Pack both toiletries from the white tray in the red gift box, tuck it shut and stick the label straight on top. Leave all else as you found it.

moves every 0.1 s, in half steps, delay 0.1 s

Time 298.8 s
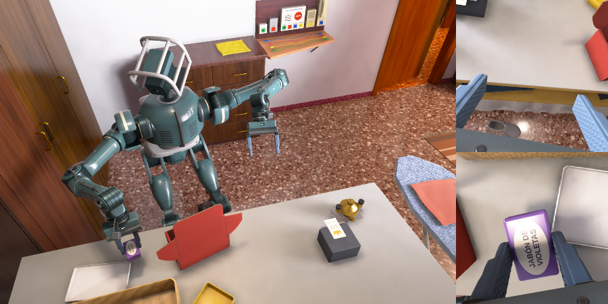C541 R413733398509598482411500455044e353705452 L526707481506571429400500491095e552684588

R602494534
R604496531501498498500
R606498530
R604506531500498500500
R598514533e573494499
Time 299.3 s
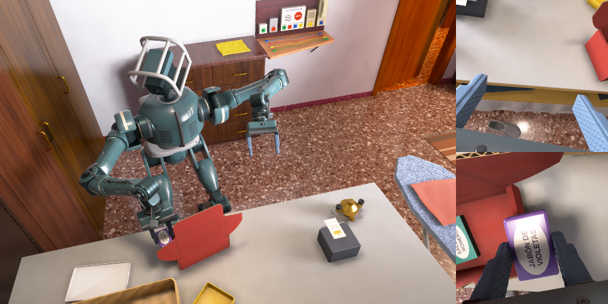C541 R438732405510598482411501454044e368704449 L526707481506571429400500491095e552684588

R582520527
R559520522
R533514513
hold
hold
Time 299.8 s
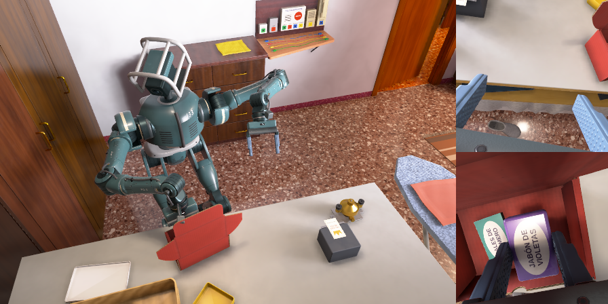C541 R454736411509598482411500453044e382704449 L526707481506570429400500491095e551684588

hold
R500500500
R500504500
R500520500
R501540498
R503562497
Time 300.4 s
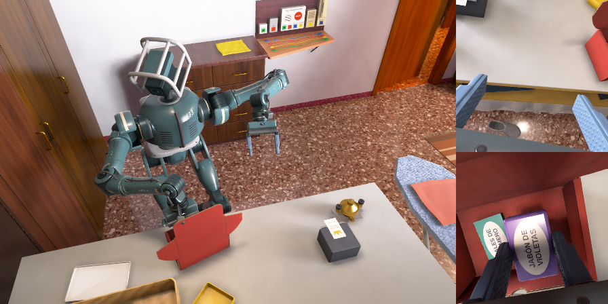C541 R454739411509598482412500453044e382707449 L526707481506570429400500491095e551684588

R503574497
R501568498
R501554498
R502536499
R500528500500500500513
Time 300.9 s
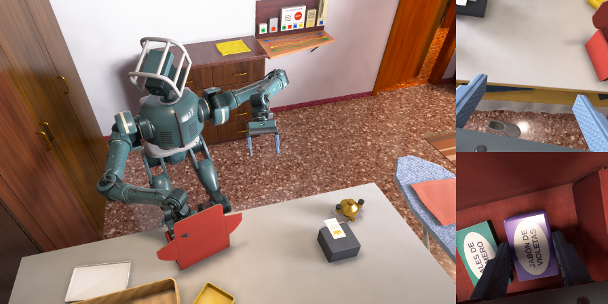C541 R454755410509598482412500453044e381715449 L526707481506570429400500491095e551684588

R500514500
hold
hold
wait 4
R498500499
Re496490499
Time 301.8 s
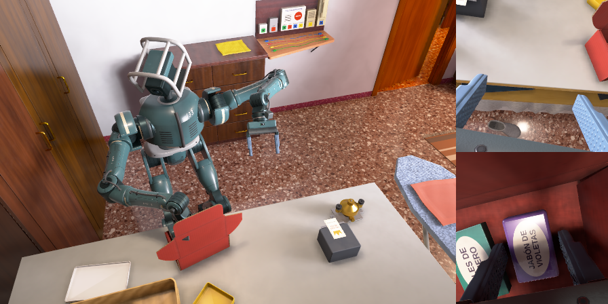C541 R454758410509598482412500453057e381716449 L526707481506570429400500491095e551684588

hold
hold
hold
R499474502
R497444505
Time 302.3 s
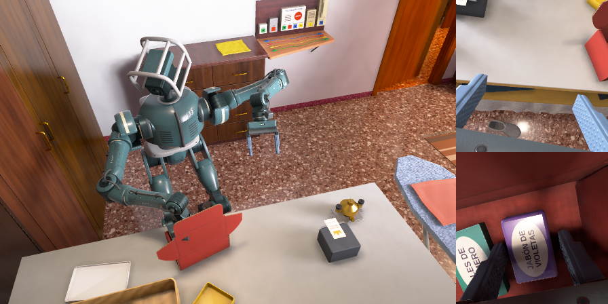C541 R454758410509598482412500453057e380714449 L526707481506570429400500491095e552684588

R495414506
R493406504497498497538 L499500496
R482412495491490490500 L487504479498502501500
R470430484483482484500 L474510456498504499500
R465452475480478481500 L461516433498506499500
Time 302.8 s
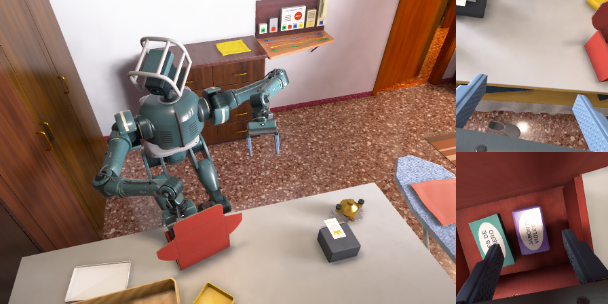C541 R452738411513597479413501451070e378707449 L525708480506570429400500492095e551683587

R467466473480478481500 L455518420496506499500e487452422
R467474473480478481500 L452520412494506500500e481452416
R465474473479478479500 L450520411494506500500
R465474475479478479500 L448520413494508500500
R465472475479478479500 L450518413494508500500
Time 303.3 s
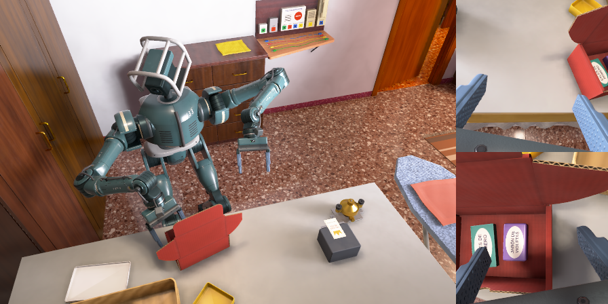C541 R442728403537586466426505432095e356709451 L512713457502567426400500498095e546671562

R470476476480478481500 L450520413494508500500
R473480475480478481500 L450518411494506500500e463492413
R481484472479478479500 L450520411493506498500e459496412
R485488471479478479500 L450518413493506498500e458504417
R492494473482482482500 L459516427494506500500e465510433
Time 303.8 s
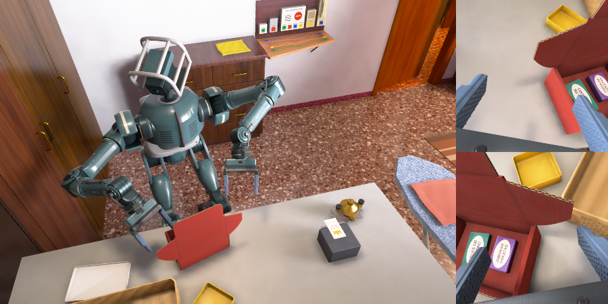C541 R436722397557572461441503419095e345713455 L500718436498564423400501504095e539670543

R497498478486486488500 L470512442496506499500
L484504467
hold
R500500500499500498500
hold
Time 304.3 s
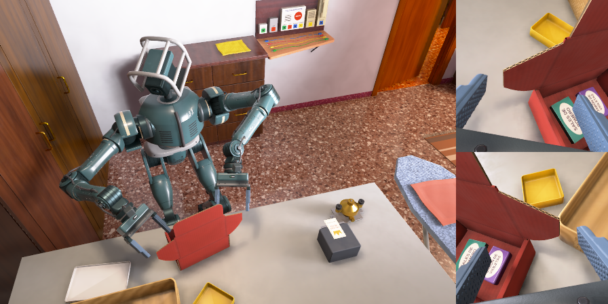C541 R435722393568562460450500414095e342716457 L493721424495562421400502507095e533672532

hold
R516512491 L499514484
R530524482 L498530467499500502500
R539534476 L497540455
R539534476 L497536457
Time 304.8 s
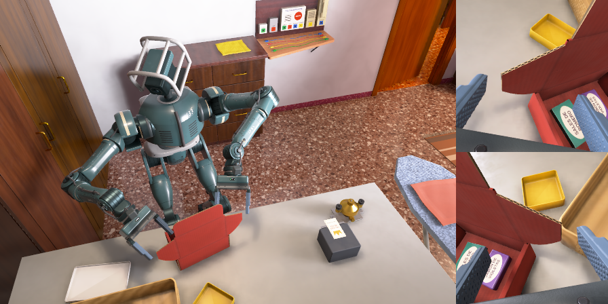C541 R439725390568562461450500414095e346718455 L493725420494561421400501507095e531676527

R538532480 L494530460
R534530488 L493528464
R521514500 L490516480
R506500513e494496502 L487500500
R497490518e488490502 L487490512500498500500
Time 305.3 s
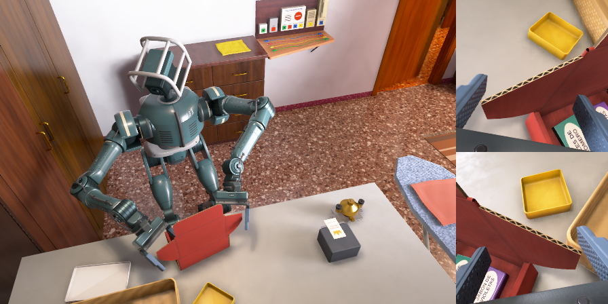C541 R446731387568562460450500414095e352719453 L491731412494561421400500508095e527680521

R495492518500504500500 L488490516500496500500e495482506
R495496516500510500500 L490498516500492500500
R495498516500514500500 L490498514500486500500
R496498522500518500500 L484500515500482500500
R499500525500520500500 L477500515500480500500
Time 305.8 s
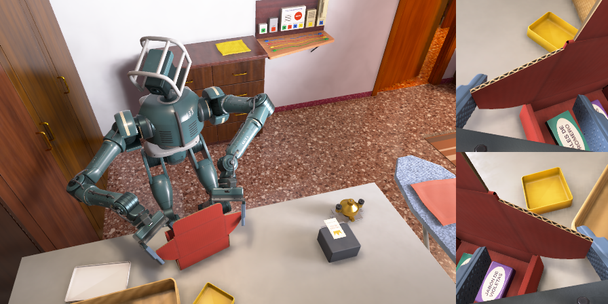C541 R445730391565562456444500417095e349718454 L489730415499561421400501501095e526677521

R505498530500520500500 L472498513500478500500
R512500532501520498500 L467498508500478500500
R518498530501520498500 L464498505499480502500
R513500523500522500487 L472500504498478501488
R509498516500522500500 L482500503500478500500e463490480
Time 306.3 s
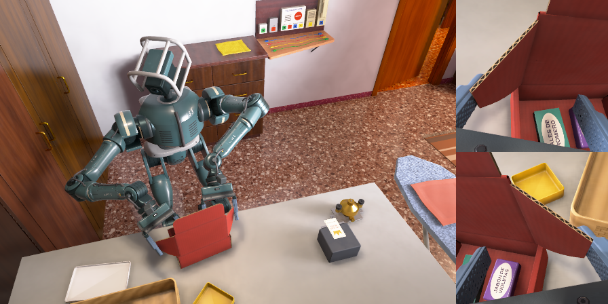C541 R445730398554562443427500431096e349718454 L483730418517561423402500479095e518674517

R509500514500522500476 L484500503500480500474e461490481
R509500510500520500500 L487500500500480500500
R509500510500518500480 L489500499500480500478
R508498506500516500500 L491500499500484500500
R507498504500514500480 L493500498500486500481
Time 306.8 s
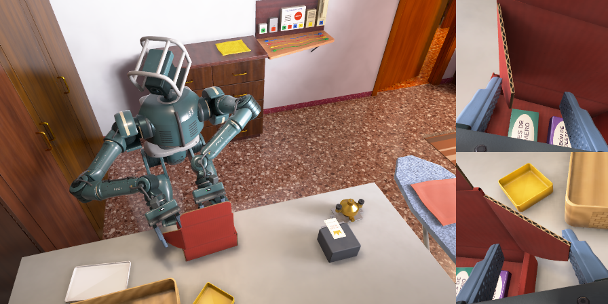C541 R447730401542562434416500446056e354718453 L480730419532561427408501461056e509673512

R502498499500512500500 L499500498500490500500
R499500498500510500480 L501500502501490502481
R492500494500512500500 L510500505501488502500
R485502492500516500500 L514500506500486500500
R487502491500512500500 L512500505499490498500
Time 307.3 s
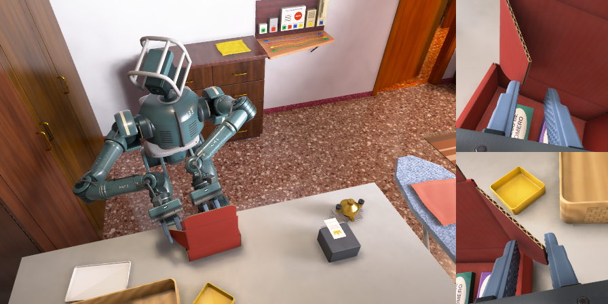C541 R447730401536562430411500454027e356718452 L480730419538561431412500452027e507673511

L505500503500496500500
hold
R499500498500502500490 L500500500500500500473
R500500500500502500490
R499502498500500500478
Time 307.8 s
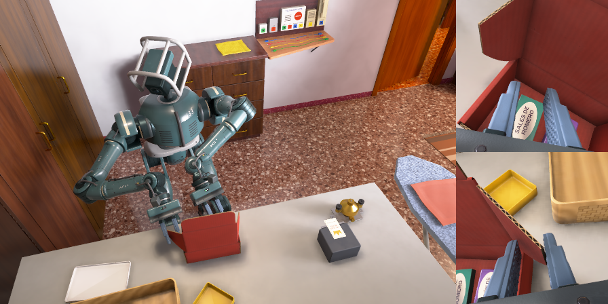C541 R445730400532562428409500459018e357719452 L482730420541561432415500448021e507673511

hold
hold
R498502499501502502500
hold
hold
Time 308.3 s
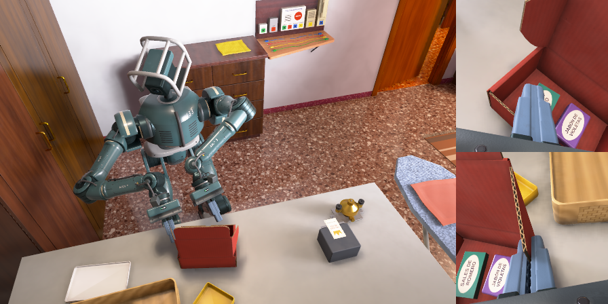C541 R445730400533561428409501459002e356719452 L482730420541561432415500448000e507673511

hold
L506498494500508500540
L513496488500518500540
L520494483500528500540
R500502500 L521492481500534500540e546498526
L523490480500538500540
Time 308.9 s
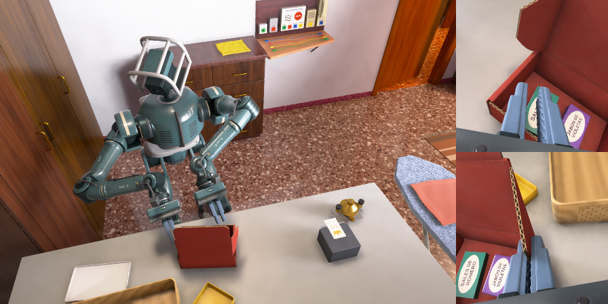C541 R445730400533561428409501459002e356719452 L484729417531561427408500461021e514673514

L521488481502538499540
L524490482502538499540
L524490482500538500540
L522490483501536502540
L522488483500536500534
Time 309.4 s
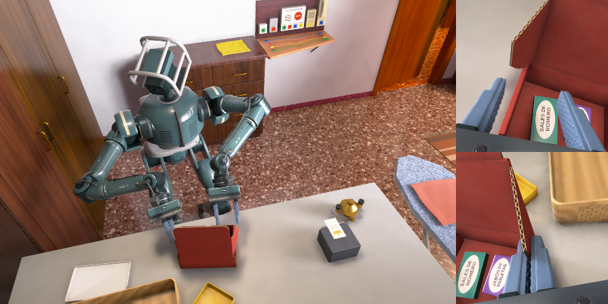C541 R445730400533561428409501459002e356719452 L490726412505561421400501494066e525677520

L522490483500538500500
L524490482500538500500
L521492485500532500500
L516494491499526498500
L507498496
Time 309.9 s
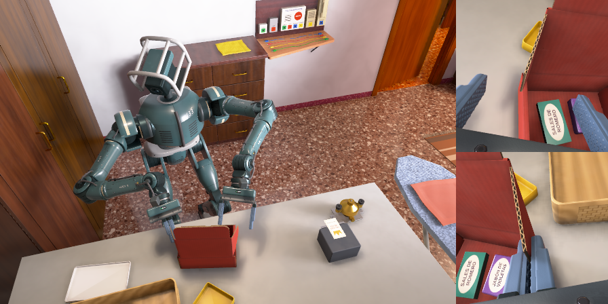C541 R445730400533561428409501459002e356719452 L496723408482562423403500522096e531685522

hold
hold
hold
L503512489500506500460
L503524476500510500460
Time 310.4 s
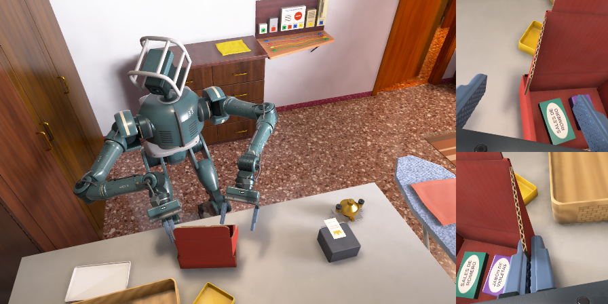C541 R445730400533561428409501459002e356719452 L497723407477561425404501529090e531688521

L502528472501508502460
L494522475500504500460e481518479
L493518477500502500460e480510481
L492516480500500500461
L496512487
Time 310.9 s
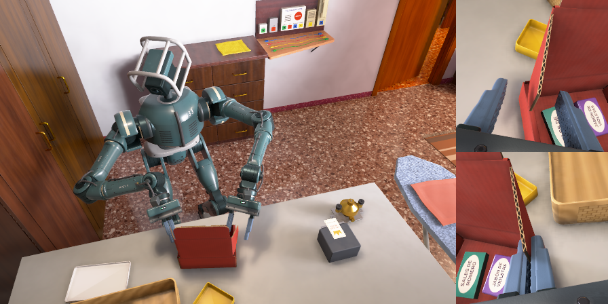C541 R445730400533561428409501459002e356719452 L496729401473562426406500533050e528693516

hold
hold
L500498500500500500481
hold
hold
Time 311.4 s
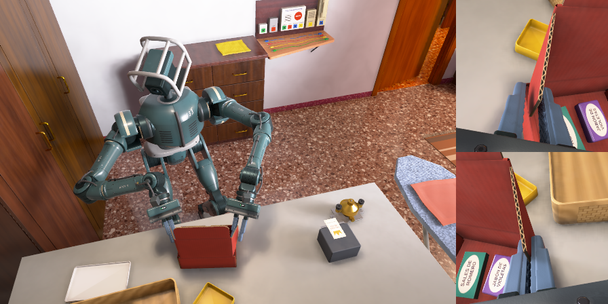C541 R445730400533561428409501459002e356719452 L495730400474562426406500533007e526694515

hold
L500502500500500500494
hold
hold
hold
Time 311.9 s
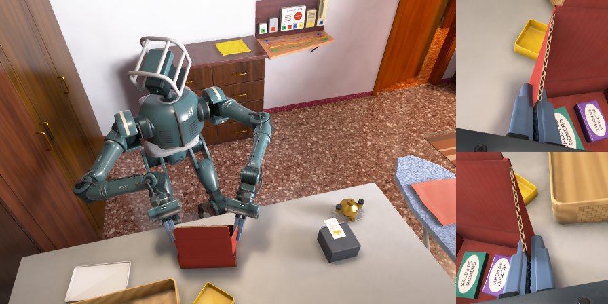C541 R445730400533561428409501459002e356719452 L495730400473561426406499533002e526695515

hold
hold
L504502499
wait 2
L501502504499492498500
L498502513499484498500
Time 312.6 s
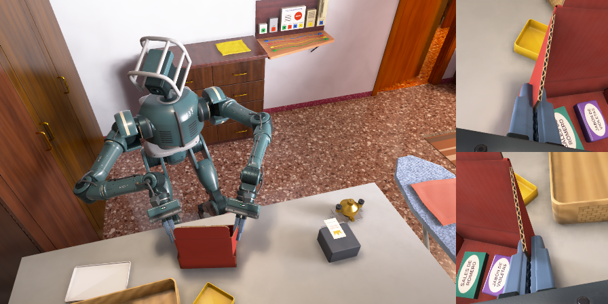C541 R445730400533561428409501459002e356719452 L495730400474561425405499532002e527694515

L492502523499474498500
L488502529501468498500
L485502532501466498500
L485502532502466499500e471434507
L484502530502466499500e467448502
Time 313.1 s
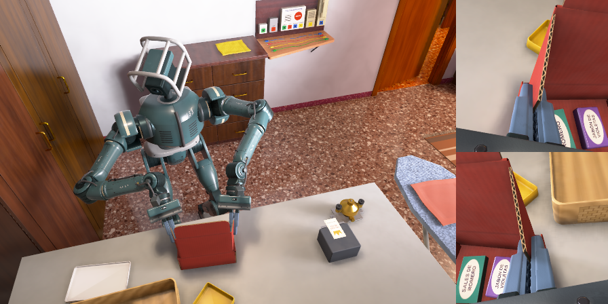C541 R445730400533561428409501459002e356719452 L492730407496561421400500505002e524678518

L482502531502466499500e468462497
L480502529502464499500e466472492
L481502527502464501500e465478488
L478502525502464501500
L478502525502466501500
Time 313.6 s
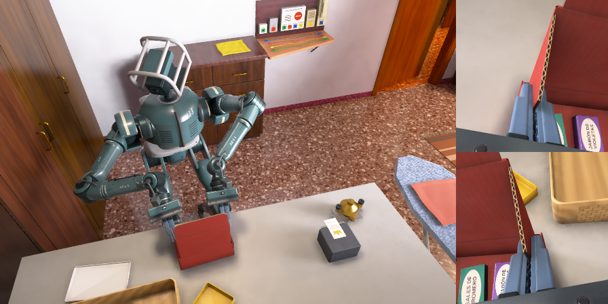C541 R445730400533562428409500459002e357718452 L488730414521561424404500473002e515671516

L476502524502466501500
L477502522501466502500
L481502518501472502500
L485502513502480501500
L492502507502488501500
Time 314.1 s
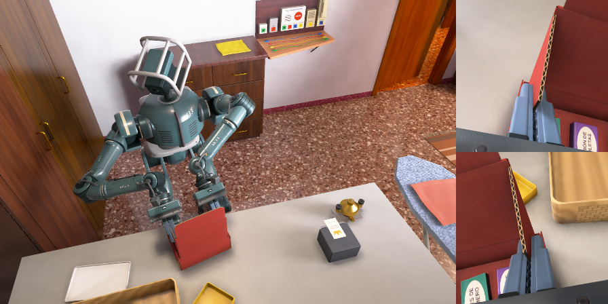C541 R445730400532562428409500459002e357718452 L483730419541561432414500449002e504669512

hold
hold
R498504501493502496500 L499504502493500498500e494494502
R497508503485502492500 L498508507486500494500e490492501
R494512508478502488500 L497512509478500490500e487496498
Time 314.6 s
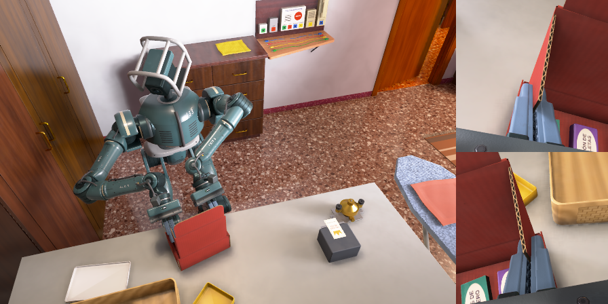C541 R445730400534557425409500459002e355720453 L482731420543556429415500448002e502668512

R493516511473500485500 L495516512473498487500
R493518511468500485500e466530519 L495518512470498484500e489520485
R493520511468502483500e470532520 L497520511470498484500e498536480
R494520508468502483500 L499522509470500484500e503548476
R496520507468502485500 L499522509471498486500e501554475
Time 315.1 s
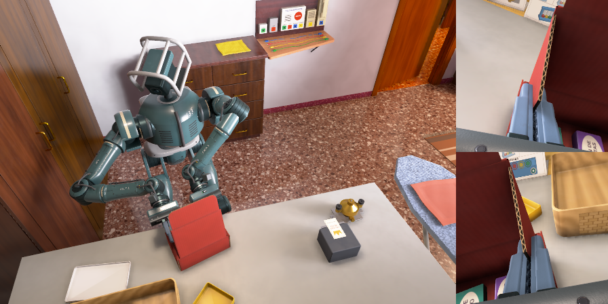C541 R443734403540528413409502459002e347728457 L481734423549527417414498449002e500675508

R495518506475500487500 L498520507476498489500e500550479
R497514505483500491523 L499516504483498493500e500538485
Le502520493
R500506500498502499500
L500506500502500501500
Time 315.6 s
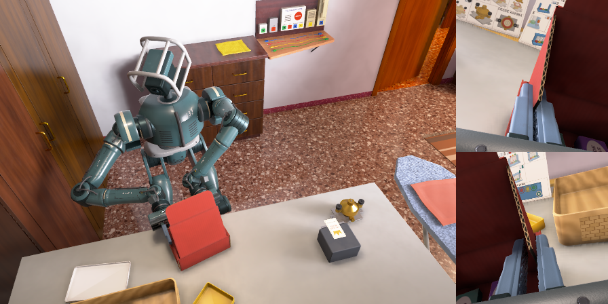C541 R442737404542511410409503458016e345734460 L480736424551510415414496448002e500682504

hold
hold
R499498504
R486494523
R474488544501498502532
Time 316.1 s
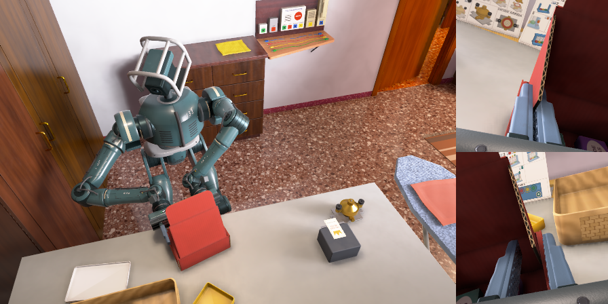C541 R442737405541511410409503459025e345734460 L480736424551510415414496448002e500683504

R472474551504494511500
R478462544506490521500
R489454526507486529500
R499452509508484533500
R504454501508482533500e496440489
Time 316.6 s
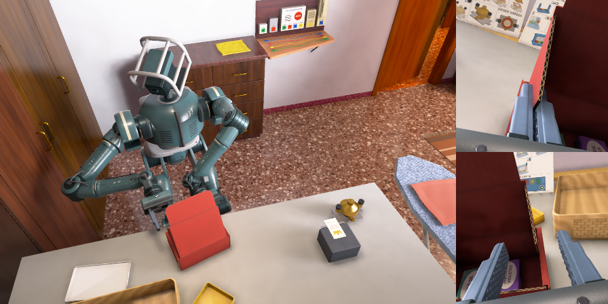C541 R437728415546522414413490451057e337727462 L480736424551510415414496448002e500683504

R504454499508482533500
R502454499509484535500
R502454501509484535500
R502454501509482535500
R502454501508482533500
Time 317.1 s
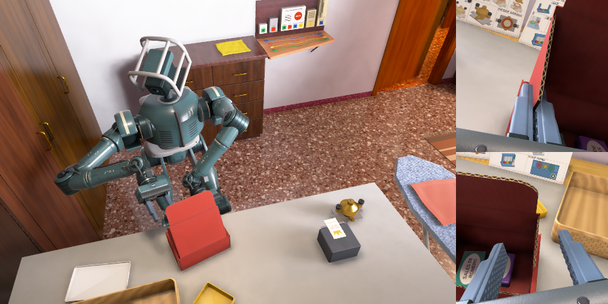C541 R438714415549545425430468436057e338711458 L480737424551510415414496448002e500683504

R501454502508482533500
R501454502509482535500
R502454499509482535500
R504454499508482533500
R506452498508480533500
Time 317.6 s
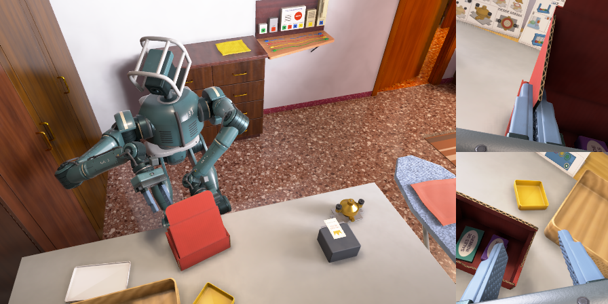C541 R438702415544564437454455423057e346699455 L480737424551510415414496448002e500683504

R508450493507480531500
R519450486509476529500
R528450477508472525500
R545460463507468517500
R557476453507466510500
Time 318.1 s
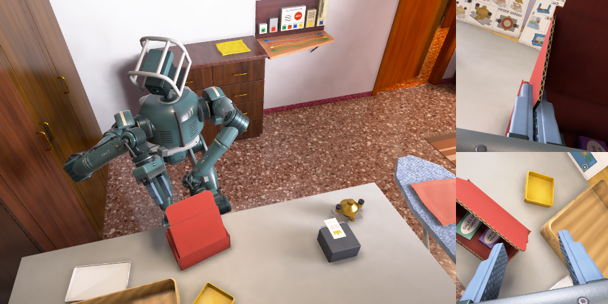C541 R442690412539577450481453414057e358690453 L480737424551510415414496448002e500683504

R556514456507468515500
R546548467506472519500e555498496
R533562477504478520500
R521554487501484516500
R511534495499492511500
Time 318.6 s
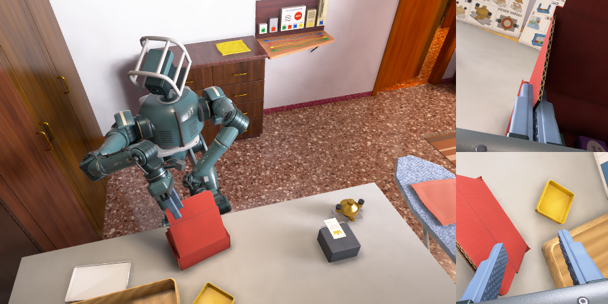C541 R454697404538585465510458410057e374687451 L480737424551510415414496448002e499682504

hold
hold
hold
R497506509504496511505
R495514518507490523507
R496522526511484528500
